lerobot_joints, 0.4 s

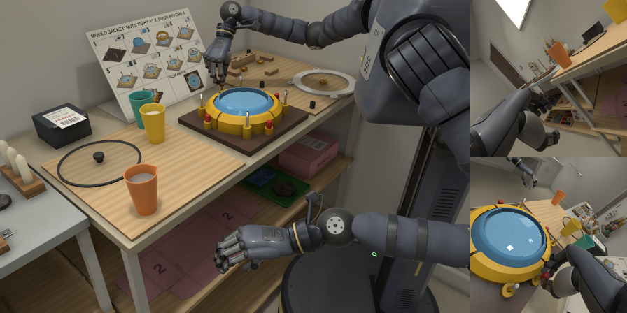R joints 37 51 -24 91 88 -86 -53, 522 -305 895, 0 -1 -100, 30 95 -1, 7, tips 14 35 125, 24 56 126, 6 57 125, -10 43 56, -22 42 51. L joints -45 31 10 128 -19 -24 53, 374 354 781, 50 7 -87, -86 -11 -50, 44, tips 15 -18 124, 21 -76 125, 4 -77 125, -12 -77 121, -27 -78 109. Torso joints 667. Base. Camera 291 866 1396, 13 -82 -56, -99 -15 -1
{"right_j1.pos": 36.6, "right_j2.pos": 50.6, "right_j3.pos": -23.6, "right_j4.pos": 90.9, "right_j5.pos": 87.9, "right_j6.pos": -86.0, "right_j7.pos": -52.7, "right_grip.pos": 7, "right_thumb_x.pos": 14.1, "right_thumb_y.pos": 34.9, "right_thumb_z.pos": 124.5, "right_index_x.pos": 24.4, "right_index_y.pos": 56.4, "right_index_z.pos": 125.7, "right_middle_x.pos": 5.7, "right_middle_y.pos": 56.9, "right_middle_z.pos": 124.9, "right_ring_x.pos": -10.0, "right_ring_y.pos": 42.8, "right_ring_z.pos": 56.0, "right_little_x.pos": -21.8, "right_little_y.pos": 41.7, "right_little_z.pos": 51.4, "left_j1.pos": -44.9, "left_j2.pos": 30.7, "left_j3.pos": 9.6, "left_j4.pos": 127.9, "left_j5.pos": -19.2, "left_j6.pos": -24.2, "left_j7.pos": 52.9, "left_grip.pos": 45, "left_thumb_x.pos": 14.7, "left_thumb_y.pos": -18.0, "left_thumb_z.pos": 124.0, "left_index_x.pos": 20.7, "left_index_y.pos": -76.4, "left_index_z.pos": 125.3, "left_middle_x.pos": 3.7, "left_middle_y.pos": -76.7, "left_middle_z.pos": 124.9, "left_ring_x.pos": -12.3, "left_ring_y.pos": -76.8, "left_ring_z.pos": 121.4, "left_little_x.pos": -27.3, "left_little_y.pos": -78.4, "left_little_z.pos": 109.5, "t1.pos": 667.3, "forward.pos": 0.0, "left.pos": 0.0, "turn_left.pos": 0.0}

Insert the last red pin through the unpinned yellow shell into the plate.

{"right_j1.pos": 35.7, "right_j2.pos": 50.4, "right_j3.pos": -23.7, "right_j4.pos": 90.6, "right_j5.pos": 87.5, "right_j6.pos": -85.2, "right_j7.pos": -53.3, "right_grip.pos": 0, "right_thumb_x.pos": 16.5, "right_thumb_y.pos": 48.2, "right_thumb_z.pos": 120.4, "right_index_x.pos": 22.1, "right_index_y.pos": 47.5, "right_index_z.pos": 122.5, "right_middle_x.pos": 5.8, "right_middle_y.pos": 52.0, "right_middle_z.pos": 122.8, "right_ring_x.pos": -10.1, "right_ring_y.pos": 43.1, "right_ring_z.pos": 55.8, "right_little_x.pos": -21.4, "right_little_y.pos": 41.7, "right_little_z.pos": 51.3, "left_j1.pos": -44.8, "left_j2.pos": 30.7, "left_j3.pos": 9.5, "left_j4.pos": 127.9, "left_j5.pos": -19.3, "left_j6.pos": -24.3, "left_j7.pos": 52.9, "left_grip.pos": 46, "left_thumb_x.pos": 14.8, "left_thumb_y.pos": -17.7, "left_thumb_z.pos": 124.0, "left_index_x.pos": 20.7, "left_index_y.pos": -76.5, "left_index_z.pos": 125.3, "left_middle_x.pos": 3.7, "left_middle_y.pos": -76.7, "left_middle_z.pos": 124.9, "left_ring_x.pos": -12.3, "left_ring_y.pos": -76.9, "left_ring_z.pos": 121.4, "left_little_x.pos": -27.3, "left_little_y.pos": -78.5, "left_little_z.pos": 109.4, "t1.pos": 667.3, "forward.pos": 0.1, "left.pos": 0.0, "turn_left.pos": 0.0}
